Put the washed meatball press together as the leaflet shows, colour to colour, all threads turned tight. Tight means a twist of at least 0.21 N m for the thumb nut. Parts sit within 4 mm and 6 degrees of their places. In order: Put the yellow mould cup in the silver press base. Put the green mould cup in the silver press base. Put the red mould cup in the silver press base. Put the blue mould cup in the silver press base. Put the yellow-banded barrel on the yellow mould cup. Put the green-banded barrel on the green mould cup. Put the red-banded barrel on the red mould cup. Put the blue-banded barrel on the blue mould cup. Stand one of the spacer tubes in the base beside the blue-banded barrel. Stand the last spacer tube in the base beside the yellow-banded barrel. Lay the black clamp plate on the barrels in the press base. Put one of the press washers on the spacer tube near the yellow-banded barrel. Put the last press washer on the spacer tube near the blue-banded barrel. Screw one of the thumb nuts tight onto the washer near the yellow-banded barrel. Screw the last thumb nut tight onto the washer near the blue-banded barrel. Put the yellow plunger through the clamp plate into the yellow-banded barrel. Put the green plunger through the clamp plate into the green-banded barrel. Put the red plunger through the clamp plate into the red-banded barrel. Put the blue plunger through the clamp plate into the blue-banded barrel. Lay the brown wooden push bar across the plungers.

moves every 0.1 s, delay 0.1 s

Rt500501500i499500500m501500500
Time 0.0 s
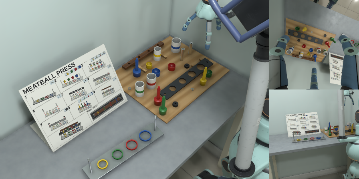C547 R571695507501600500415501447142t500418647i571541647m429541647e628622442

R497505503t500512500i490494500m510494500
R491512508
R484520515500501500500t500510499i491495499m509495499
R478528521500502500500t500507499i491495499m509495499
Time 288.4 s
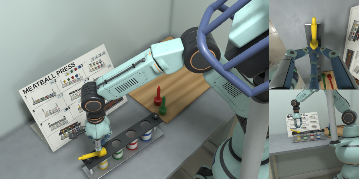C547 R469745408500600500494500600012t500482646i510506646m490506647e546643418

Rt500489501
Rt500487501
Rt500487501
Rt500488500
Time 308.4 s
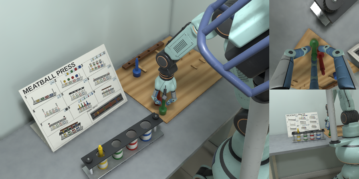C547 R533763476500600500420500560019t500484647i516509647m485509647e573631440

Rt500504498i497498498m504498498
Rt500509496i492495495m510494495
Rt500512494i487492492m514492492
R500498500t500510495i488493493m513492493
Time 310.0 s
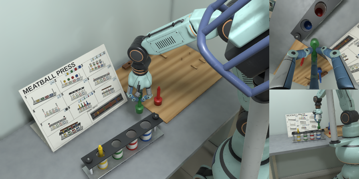C547 R505739457500600500420500560010t500488646i512507645m489507646e573629431

R474490457
R476491456
R476492456
R477493457
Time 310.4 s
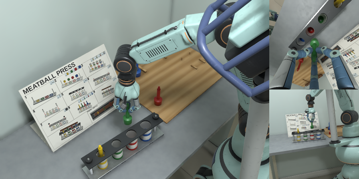C547 R492734436500600501420500560010t500488646i512507645m489507646e567631426

R480496460
R484500467499499500500
R490507480
R495511492
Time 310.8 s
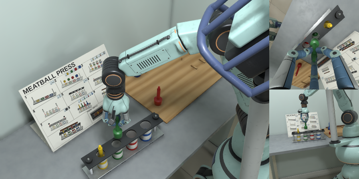C547 R484732421500600500419500559010t500488646i512507645m489507646e563632423

R499509499
hold
hold
hold
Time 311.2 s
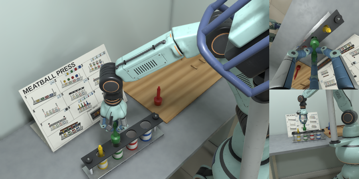C547 R483736419500600500419500559010t500488646i512507645m489507646e561634423

hold
R500505500501500499500
R500510499502500498500
R500512499
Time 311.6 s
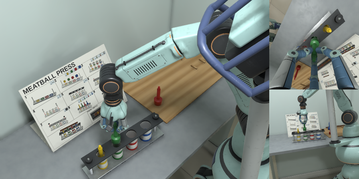C547 R483737419501600501419501559010t500488646i512507645m489507646e560634422

R500510499i485491491
R500506500
R500504499
R500503500
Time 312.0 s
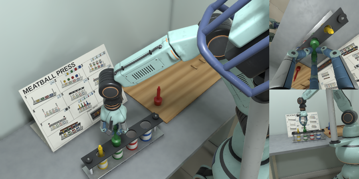C547 R483741419502600502419501559010t500488646i512507645m489507646e558635422

R500503501
R500503501
R499503500
R499503500
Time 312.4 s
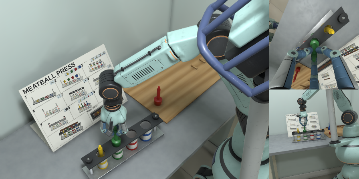C547 R483742419502600502419501559010t500488646i512507645m489507646e557636422

R500503499
R501503500
R501503500
R500503500i485492491m517491489
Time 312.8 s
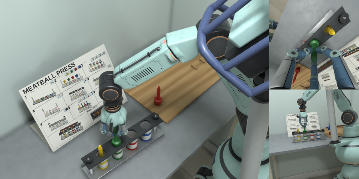C547 R483743419502600502419501559010t500488646i512507645m489507646e557636422

hold
hold
hold
R500505500
R500511500
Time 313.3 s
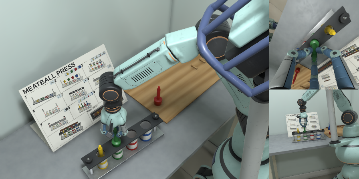C547 R483744419502600502419501559010t500488646i512507645m489507646e556636422

R500517500
R500520500
R500519500
R500515500
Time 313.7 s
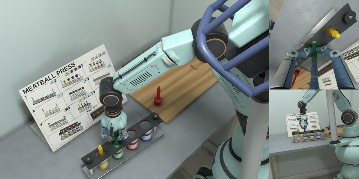C547 R483752419502600501419501559010t500488646i512507645m489507646e552639422

R500510501
R500506501
R500503500
hold
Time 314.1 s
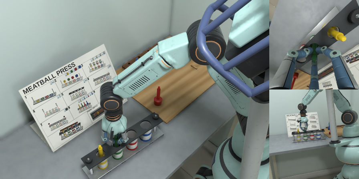C547 R483756419502600501419501559010t500488646i512507645m489507645e551640422

Rt501514493i484491491m517490489
Rt501514493
R500501500500500499500t501510495i488493493m513492492
Rt500503498i496498498m505497498
Rt500499500i501500500m499500500
Rt500497500i503502500m497502500
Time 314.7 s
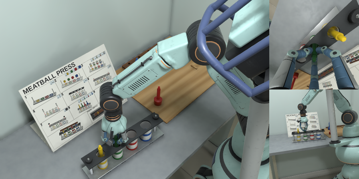C547 R483756419503600501419501559012t500487646i513507646m488508646e551640422

Rt500495500i504502500m496502500
Rt500492500i506504500m494503500
Ri504502501
Rt500496501m496501501
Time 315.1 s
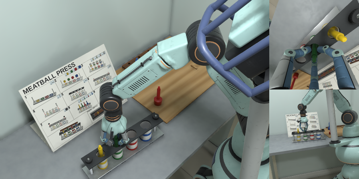C547 R483756419503600501419501559023t500480646i517510646m484510646e550640422

hold
hold
R500498500
R500490500
R501480500
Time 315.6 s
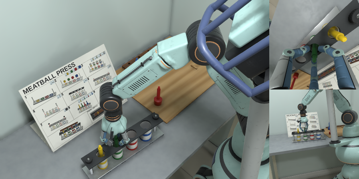C547 R483756419503600501419501559028t500478647i519511646m481511647e551640422

R502469503
R505463508
R515474523
R524492538500501500500
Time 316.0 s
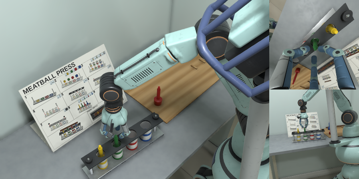C547 R485742422502600502419501559028t500478647i519511646m481511647e560634424

R528501545
R529503546500500500500
R528503544500500501500
R529504544
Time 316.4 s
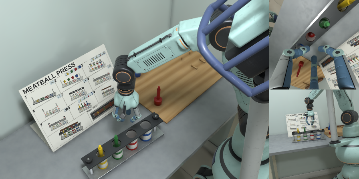C547 R496742439502600501420501559028t500478647i518511646m481511647e566631428

R529504545
R529504546
R528503545500501500500
R529503546
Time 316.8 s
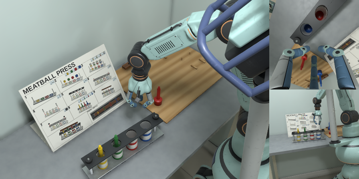C547 R510744461501600500420501560028t500478647i518511646m481511647e574629433

R529504546
R529504545501500500500
R526504541
R522503534501500500500
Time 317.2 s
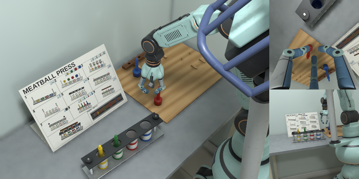C547 R521745478500600499420500560028t500478647i518511646m481511647e576629436

R516502526
R511501517
R505501509
R501500503
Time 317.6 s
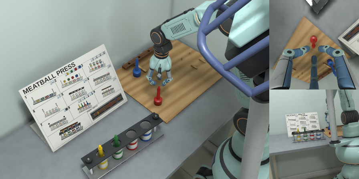C547 R528746490500600500420500560028t500478647i518511646m481511647e576630440

hold
hold
hold
R500508500
R500517501
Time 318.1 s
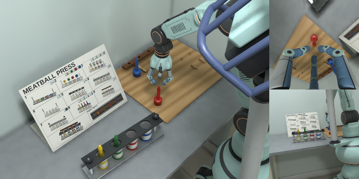C547 R529746491500600500420500560028t500478647i518511646m481511647e576630440

R500524501
R500527500
R500525500
R500520500
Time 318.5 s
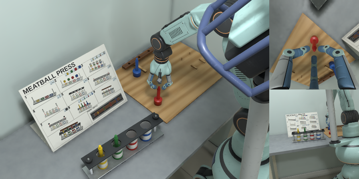C547 R529755491500600500420500560028t500478647i518511646m481511647e572633445

R500514500
R500511500
hold
hold
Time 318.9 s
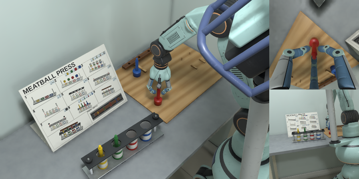C547 R529763491500600500420500560028t500478647i518511646m481511647e569636448

hold
hold
Rt500505500i496498500m505497500
hold
Rt500505500i496498500m505497500
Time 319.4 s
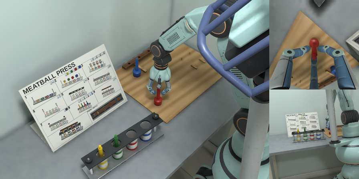C547 R529763491500600500420500560023t500480647i517510647m483510647e569636448

Rt500505500i496497500m505497500
Rt500505500i496497500
Rt500503499i496498498m505498498
Rt500507496i490494494m510495494
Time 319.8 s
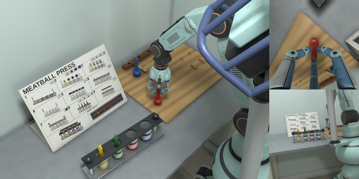C547 R529762491500600500420500560013t500486647i513508647m488507647e569636448

Rt500509495i489493493m511494493
R500495500t500508496i491494495m509495495
R500486499i490494495m509495495
R497477493t500509496i489493494m510494494
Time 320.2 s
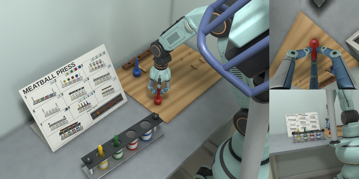C547 R529762491500600500420500560011t500486646i512507646m489506646e569635447

R492472483
R486471473
R482473466t500509495i489492493m511494494
R480474461
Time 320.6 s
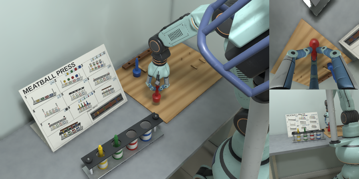C547 R524749483500600501420499560011t500486646i512507646m489506646e575630437

R479475459499501500500t500510495i487492493m512493493
R479477458t500512494i485490491m515492491
R478479458t500514492i483489489m517491489
R477483457
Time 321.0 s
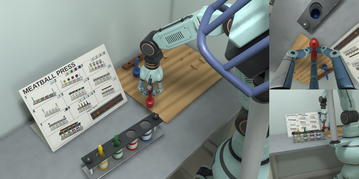C547 R516740467500600501421500561010t500486646i512507646m489506646e579627431

R476486455t500514493m516491490
R476488455t500514493m517491490
R477491455
R478495457
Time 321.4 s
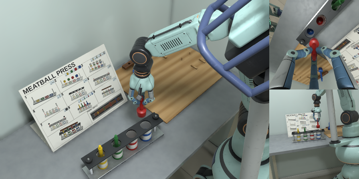C547 R505733446500600501421499561010t500487646i512507646m489506646e578627427

R480498462
R485504473
R492510486
R497511495t500511494i486490491m513493492
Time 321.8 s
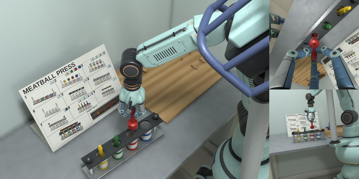C547 R498733431500600501421500561010t500487646i512507646m490506646e573628425

R500506499t500509495i489492493m510494494
hold
hold
Rt500510495m511494494
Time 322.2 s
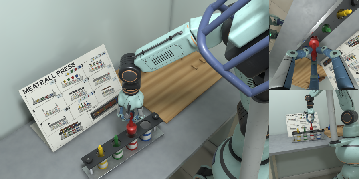C547 R498735431500600500421500561010t500486646i512507646m489506646e573628425

hold
Rt500511495i488491493m512494493
hold
hold
R499506500
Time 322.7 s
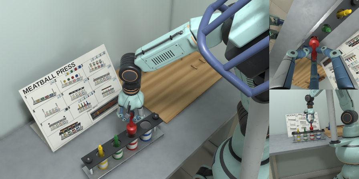C547 R498735431500600500421500561010t500486646i512507646m489506646e573628425

R499511500
R500511501t500510495i489491493m511494494
R500509500
R500507499
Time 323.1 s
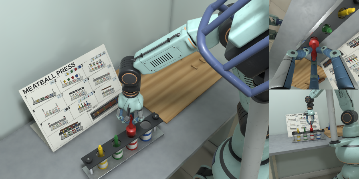C547 R498739431500600500421500561010t500486646i512507646m489506646e571629426

R500504499
R501503500
R501502501
R499502501
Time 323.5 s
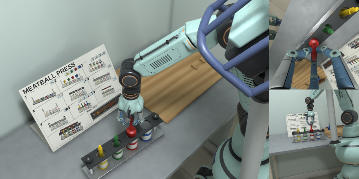C547 R498741431500600500421500561010t500486646i512507646m489506646e570630426

R498503501
R499503500i489492493m510495494
R500503499
R501504499
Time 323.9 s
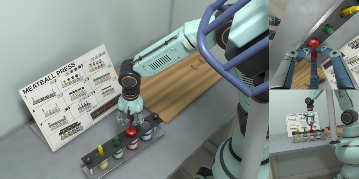C547 R497743431500600500421500561011t500486646i512507646m489506646e569630426

R500504500
R500503501
Ri489491493
hold
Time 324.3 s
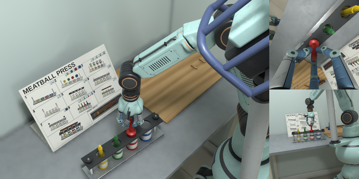C547 R497744431500600500421500561011t500486646i512507646m489506646e568630426

hold
R500505500
R500512500
R500517500
R500520500
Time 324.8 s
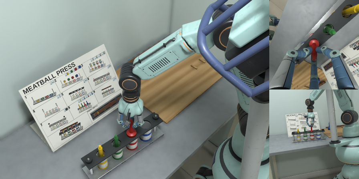C547 R498746431500600500421500561011t500486646i512507646m489506646e567631426

R500518500
R500514500
R500510500
R500507500
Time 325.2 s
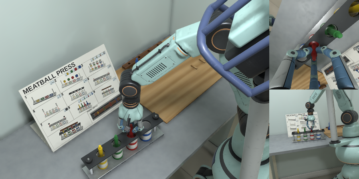C547 R498754431500600500421500561011t500486646i512507646m489506646e562633427

hold
Rt500511494i488491492m511494494
R500502500t500513493i485489490m514492492
Rt500515492i483488488m516491490
Rt500512494i486490491m513492492
Rt500504498i495497498m504497498
Rt500499500i501501500m499501500
Rt500497500i503502500m497502500
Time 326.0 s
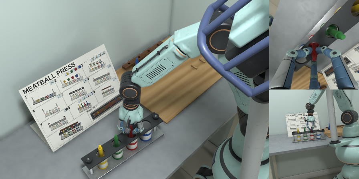C547 R498755431500600500421500561010t500486646i512507645m489506645e562634427

Rt500495500i504502500m496503500
Rt500493500i506503500m493504500
Rt500495501i504503501m495503501
Ri503502501
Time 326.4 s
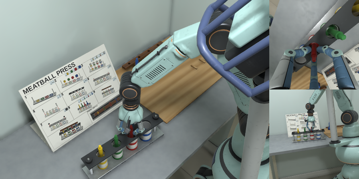C547 R498756431500600500421500561021t500481646i516509646m485509646e561634427

hold
hold
R500498500m499501500
R500490500
R500479500
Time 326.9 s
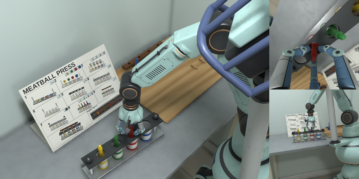C547 R498756431500600500421500561027t500478647i519511646m482510646e562634427

R501468504
R501463511
R501475528
R503492545
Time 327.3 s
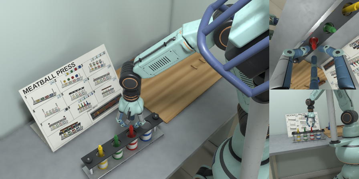C547 R498742435499600500421499561028t500478647i519511646m481511646e570630427

R503501553
R503503554
R503503554
R503503554
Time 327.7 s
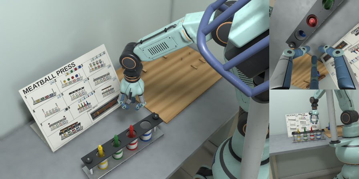C547 R499742457500600499421500561028t500478647i519511646m481511646e568632434

R504504555
R504503555
R503503553
R503503554
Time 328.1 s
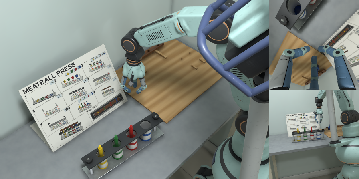C547 R501743478500600499421501561028t500478647i519511646m481511646e565635440

R503503554
R503503555
R503504554
R504504555
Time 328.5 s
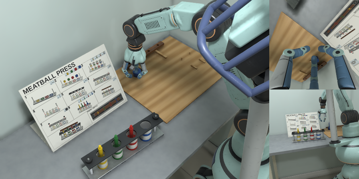C547 R502744501500600499421501561028t500478647i519511646m481511646e561642451

R504503554
R503502553
R503503548
R503503542
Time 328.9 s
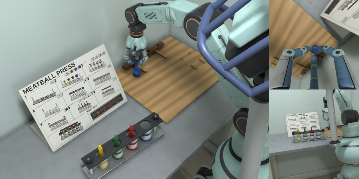C547 R503745525500600499421501561028t500478647i519511646m481511646e557652464

R502502531
R501501520
R500500511
R500500503
